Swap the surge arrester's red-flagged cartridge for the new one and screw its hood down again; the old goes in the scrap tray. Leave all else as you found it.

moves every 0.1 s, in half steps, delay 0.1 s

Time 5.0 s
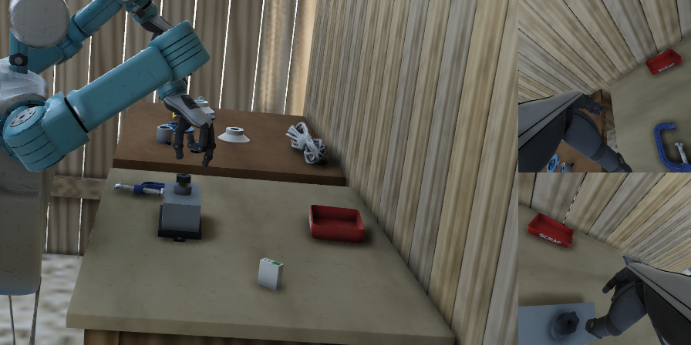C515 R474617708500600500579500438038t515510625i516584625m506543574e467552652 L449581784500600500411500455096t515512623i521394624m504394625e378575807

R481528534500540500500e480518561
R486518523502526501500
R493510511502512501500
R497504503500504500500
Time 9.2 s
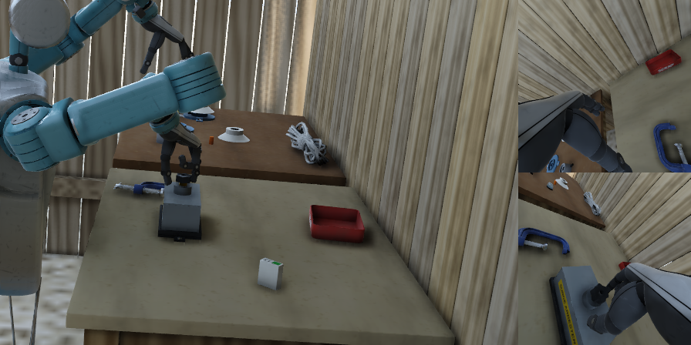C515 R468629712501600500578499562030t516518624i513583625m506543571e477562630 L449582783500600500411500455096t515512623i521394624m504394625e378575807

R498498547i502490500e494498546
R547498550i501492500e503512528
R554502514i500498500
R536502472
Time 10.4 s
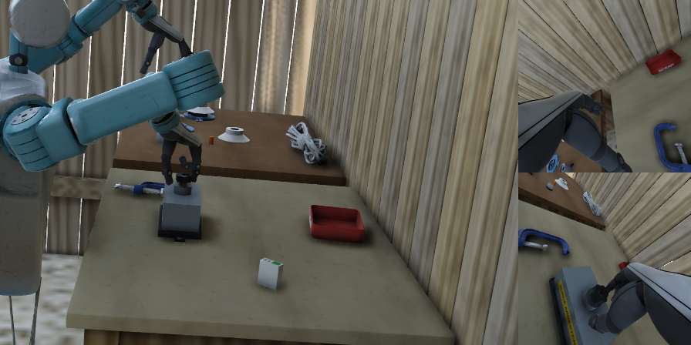C515 R468629712500600501579500562028t514519624i513582625m506543574e476561630 L450582783500600500411500455096t515512623i521394624m504394625e378575807

R496500547i502490500
R547500550500500500500i501492500
R554502514i500499500
R536502472i500501500
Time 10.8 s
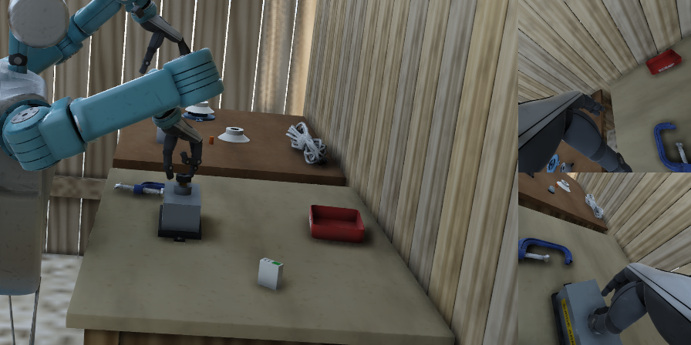C515 R470629722500600500578500562025t515518624i515573625m506543574e476562640 L449581784500600500411500455096t515512623i521394624m504394625e378575807

R535500453i500502500
R541500455t493503499e504506445
R505502450t492508499e496494451
R455500451t496508499
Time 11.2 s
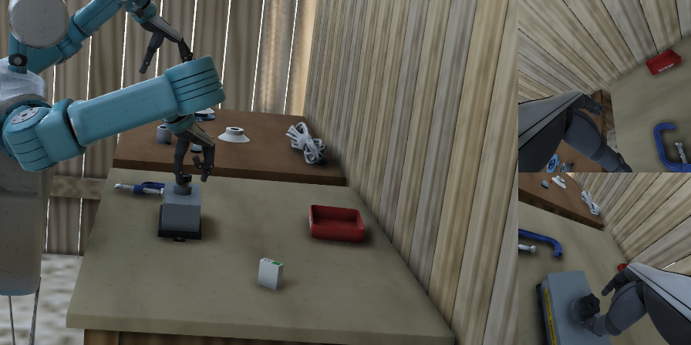C515 R476629713500600500578500562028t515515624i515575625m506543574e477564630 L449582783500600500411500455096t515512623i521394624m504394625e378575807

R444498485t500502500
R464498528
R465500547t502499500
R457500547i502494500
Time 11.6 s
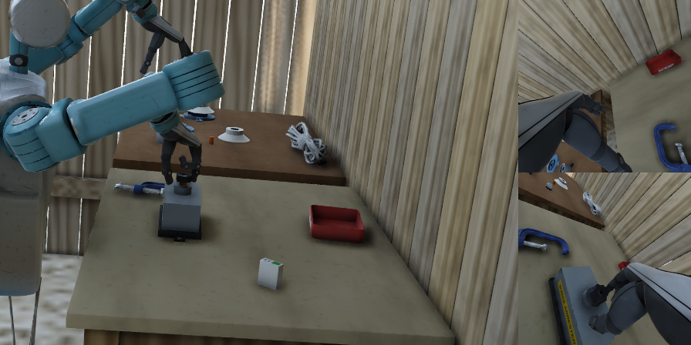C515 R468629712500600500579499562028t514519624i513582625m506543574e476561630 L450581783500600500411500455096t515512623i521394624m504394625e378575807

R494500548i502490500
R545500549i501492500
R556502515i500499500
R538502473e507506458
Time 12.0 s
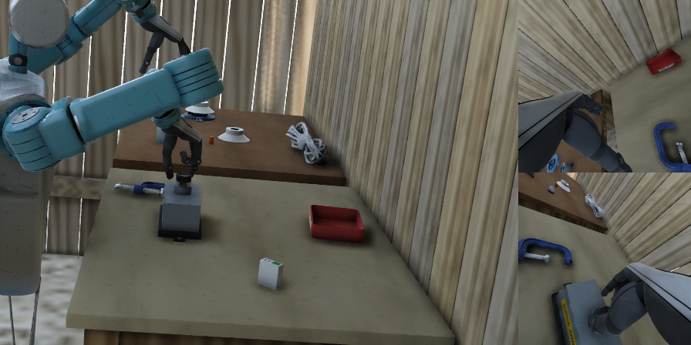C515 R470629722500600500578500562024t515519624i515573625m506543574e476562640 L449581784500600500411500455096t515512623i521394624m504394625e378575807

R535498453e505502443
R541500455t493503500i500501500e504504445
R505502450t492507500
R455500451t495508500
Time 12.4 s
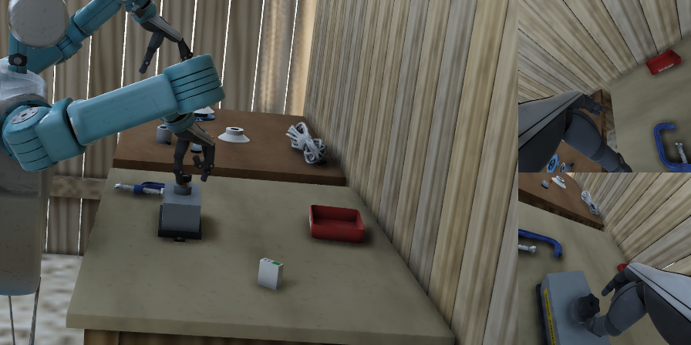C515 R476629713500600500578500562029t516515624i515575625m506543574e477563630 L449581783500600500410500455096t515512623i521394624m504394625e378575807

R445498488t499502500
R463498530t501500500
R463500546t502499500
R457500545i502494500
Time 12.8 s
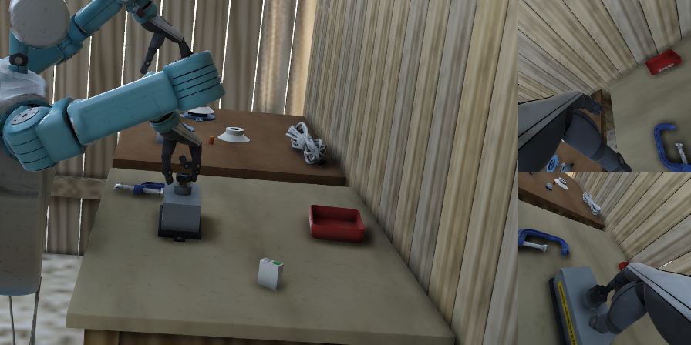C515 R468629712500600500579499562028t514519624i513582625m506543574e476562630 L450582783500600500411500455096t515512623i521394624m504394625e378575807

R496500547i502490500
R547500548e501510529
R554502514i500499500e504506491
R536500472i500501500
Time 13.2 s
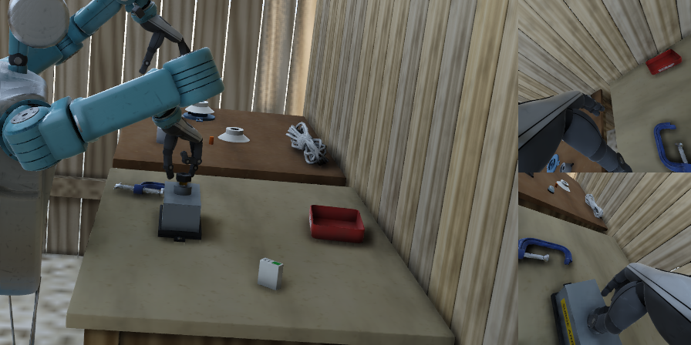C515 R470629722500600500578500562025t515518624i515574625m506543574e476562639 L449582784500600500411500455096t515512623i521394624m504394625e378575807

R535498455
R541500455t493503500i500501500
R505502450t492508499
R455500451t496508499
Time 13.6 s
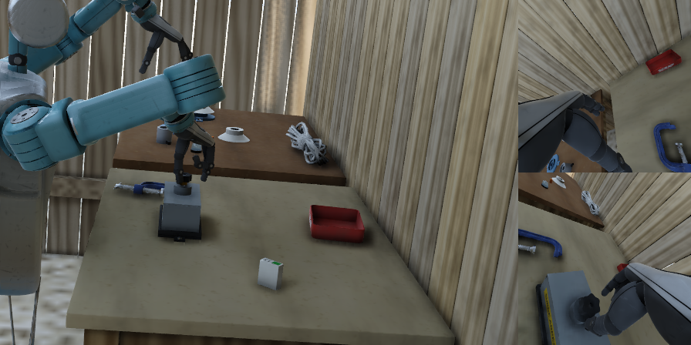C515 R476629713500600500578500562029t515515625i515575625m506543574e477563630 L449581783500600500411500455096t515512623i521394624m504394625e378575807

R445498488t500502500
R463498530
R465502547t502499500e493484558
R452502539i502494500
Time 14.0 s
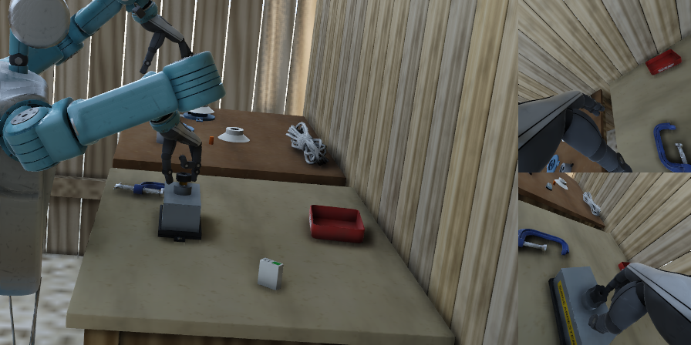C515 R468629712500600500579499562028t514519624i513582626m506543574e476562630 L450582783500600500411500455096t515512623i521394624m504394625e378575807

R459500520i502491500
Ri501490499
Ri500498499
Ri500501500
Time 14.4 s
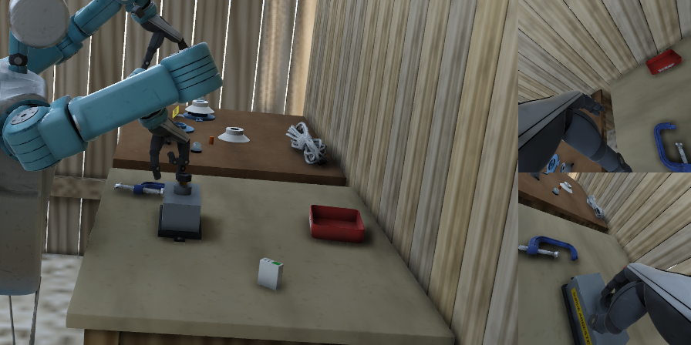C515 R462629716500600500578500562024t515519624i515573625m506543574e475559638 L449581784500600500411500455096t515512623i521394624m504394625e378575807

R505500505
R534500528
R561500543
R557500513
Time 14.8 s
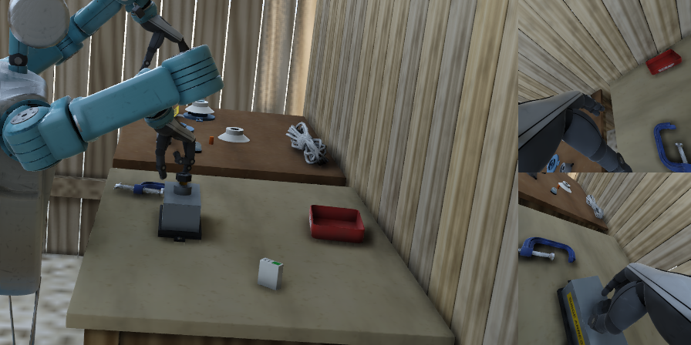C515 R466629720500600500578500562025t515519624i515575625m506543574e475560639 L449581784500600500411500455096t515512623i521394624m504394625e378575807

R537500470
R535498455
R541500455t493503500
R505502452t491508500e498496452
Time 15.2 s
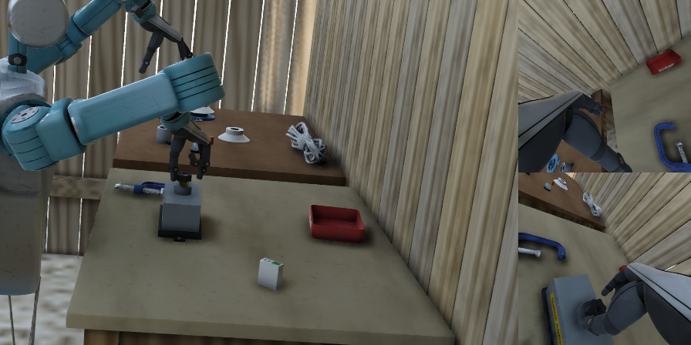C515 R474629716500600500578500562033t520511625i515575625m506543574e477563633 L449581784500600500411500455096t515512623i521394624m504394625e378575807

R455500451t495509500e490482466
R444496485t500502500e492484506
R464498528e495488544
R465502547t502498500e494490561
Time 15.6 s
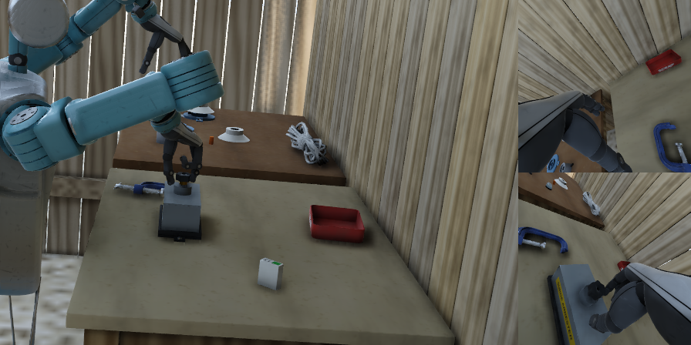C515 R469628709501600500579499562026t514520625i514579626m506543574e476561627 L449581783500600500411500455096t515512623i521394624m504394625e378575807

R457502545t501499500
R494502548i502491500
R545500549i501492500
R554500514i500499500
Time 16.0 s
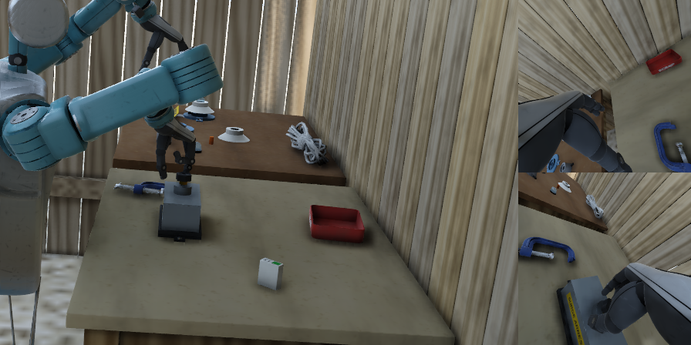C515 R466628720500600500578500562025t515519625i515575626m506543574e475560638 L449581784500600500411500455096t515512623i521394624m504394625e378575807

R536500472
R535498455
R541500455t493503499i500501500
R505502450t492508499
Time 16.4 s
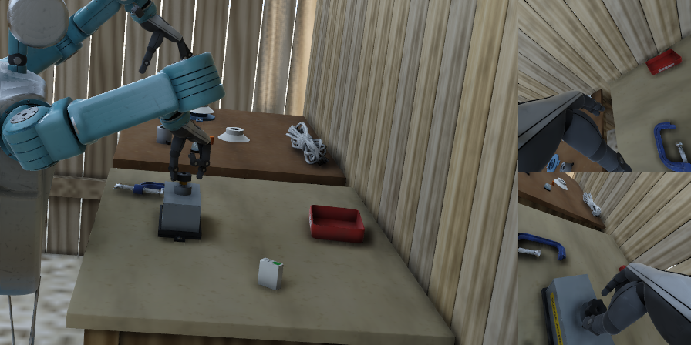C515 R474628716500600500578500562033t519511625i515575626m506543574e477563633 L448581784500600500411500455096t515512623i521394624m504394625e378575807

R455500451t495508499e492488469
R446496486t500502500e490480508
R464498528t502500500
R465502547
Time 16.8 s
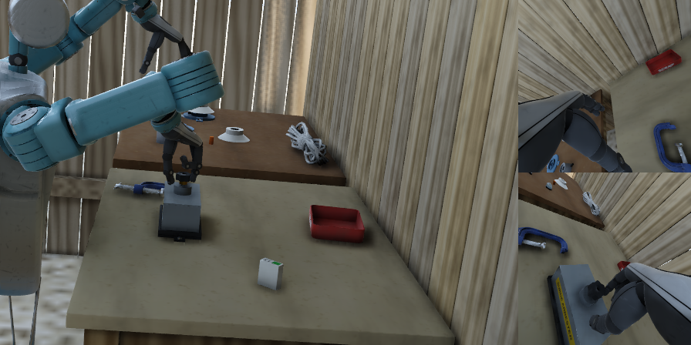C515 R469628710501600500579499562027t513519624i514579626m506543574e476562627 L449581783500600500411500455096t515512623i521394624m504394625e378575807

R457502545t501499500i502494499
R494500548i502491499
R545500549i501491499
R556502515i500499500
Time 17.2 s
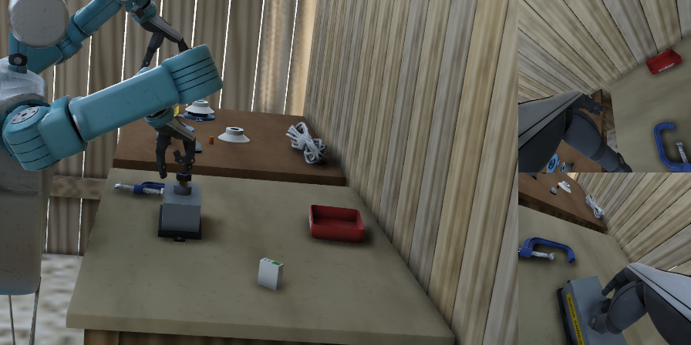C515 R466628720500600500578500562025t515519624i515575625m506543574e475560638 L449581784500600500411500455096t515512623i521394624m504394625e378575807

R538502473
R535498455i500502501e504502447
R541500455t493503500
R505500450t492508499
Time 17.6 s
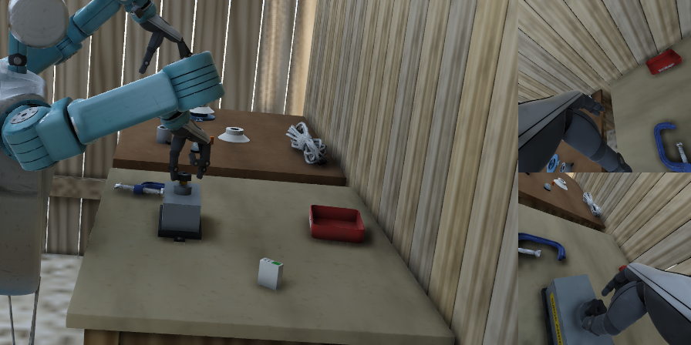C515 R474628716500600500578500562033t519511625i515575625m506543574e477563633 L448581784500600500411500455096t515512623i521394624m504394625e378575807

R455500451t495509500
R444498485t500502500
R462498527
R465502547
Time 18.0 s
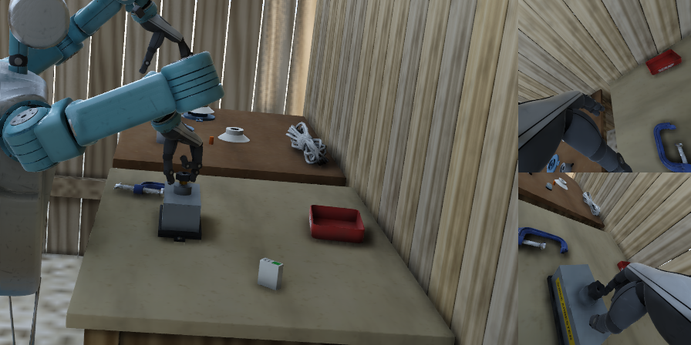C515 R469628709501600500579499562026t513519624i514579626m506543574e476562627 L449581783500600500411500455096t515512623i521394624m504394625e378575807

R457502547t501499500
R494500548i502490499e495494544
R547500550i501492499
R556502515i500499500
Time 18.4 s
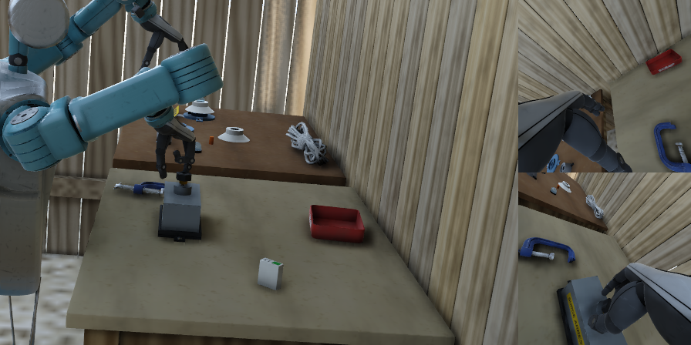C515 R466628720500600500578500562025t515519624i515574625m506543574e475560638 L449581784500600500411500455096t515512623i521394624m504394625e378575807

R536502472
R535498453
R541500455i500501500
R505500452t494508499
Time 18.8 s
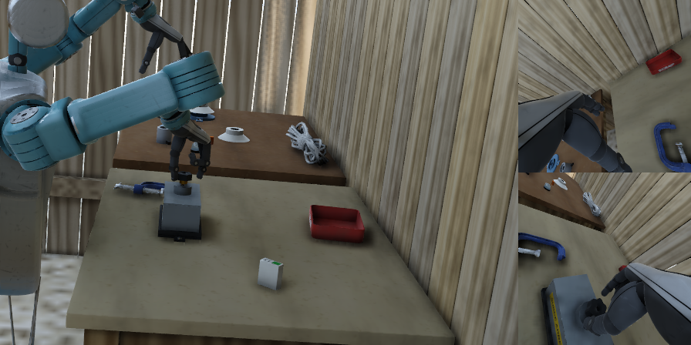C515 R474628715500600500578500562032t517512625i515574625m506543574e477562633 L449581784500600500411500455096t515512623i521394624m504394625e378575807

R453500450
R444498485t500502500
R464500528t501500500e494486546
R465502547t501499500e492484562
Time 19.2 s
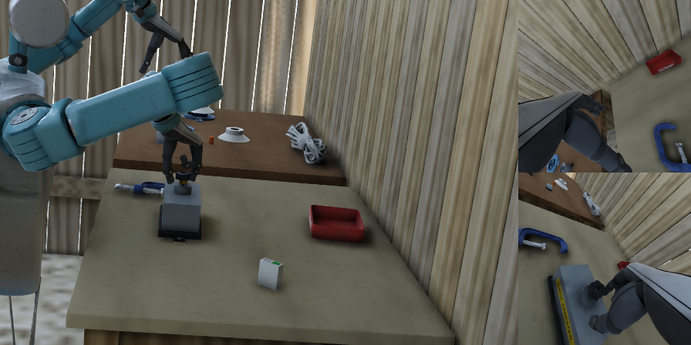C515 R469628710501600501579499562027t514519624i514579626m506543574e476562627 L449581783500600500411500455096t515512623i521394624m504394625e378575807

R459502539i502493500e490484553
R495500513i501491499e497500518
R540500496i500492499e508512479
R545502493
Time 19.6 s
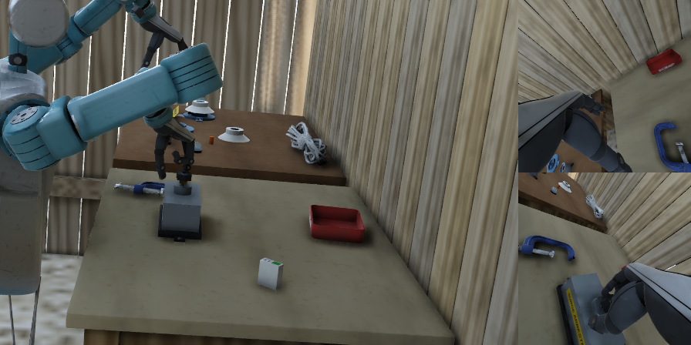C515 R466628716500600500578500562026t515518624i516575625m506543574e475560636 L449581784500600500411500455096t515512623i521394624m504394625e378575807

hold
Ri500500501
R500500500i500503500
Rt501502500i500499500
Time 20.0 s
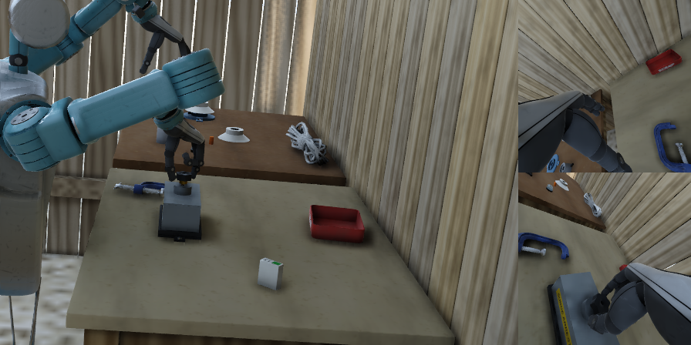C515 R470628715500600500578500562025t515518624i515573625m506543574e476561633 L449581784500600500411500455096t515512623i521394624m504394625e378575807

R502502501500502500500t501507500i500492500
R499502504500504500500t500512500i500489500
R499502504500506500500t500511500i500489500
R500500500500514500500t500500499i500498499
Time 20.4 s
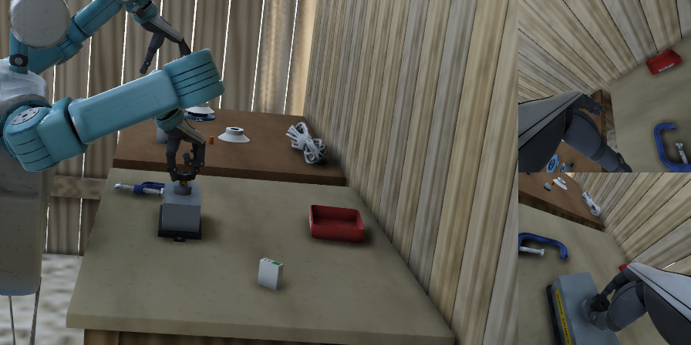C515 R470628715500600500579500561017t515524625i515569626m506543574e476561633 L449581784500600500411500455096t515512623i521394624m504394625e378575807

R500502500500548500500t501504499i501494498m500500499
R500502500499582502500t502509498i502489497m500500497
R500500500498598499500t502511498i502488497e469478593
R500500500498588499500t502512497i501488497m500500497
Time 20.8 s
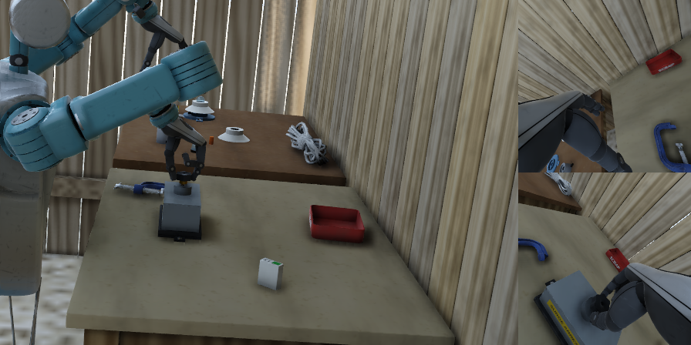C515 R470629715499600500597501524017t514524624i515568625m506544572e474559642 L449582784500600500411500455096t515512623i521394624m504394625e378575807

R500500500501518498500i501488497m500500497
R499500502500440500500m500500497
R500498500500400500500t503512498m500500497
R498500499500390500500e529526396
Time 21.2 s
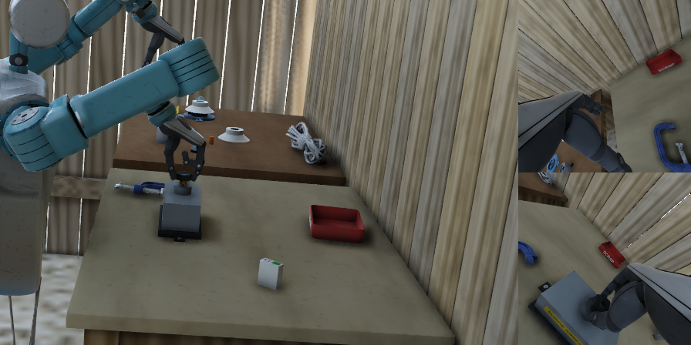C515 R470629715500600500596500528016t515524624i515568625m507544568e473558646 L449581784500600500411500455096t515512623i521394624m504394625e378575807

R498500501500390500500m500500497
R498498499500392500500
R498498499500400500500t500512497m500500497
R500498500502410501500e509536459
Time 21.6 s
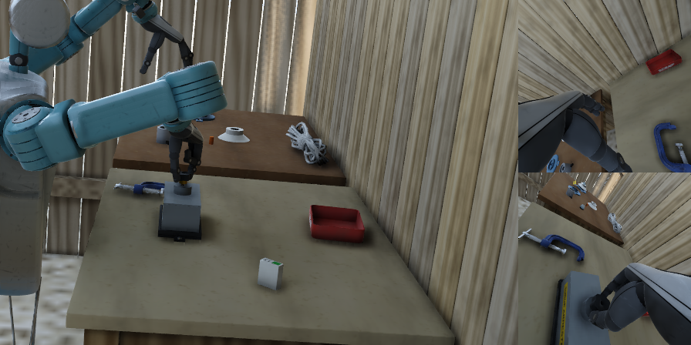C515 R470628715500600499548501588016t516524624i515568625m507544565e478565626 L449581784500600500411500455096t515512623i521394624m504394625e378575807

R500498500502430501500
R500494500500464500500m500501499
R500494500500488500500
hold
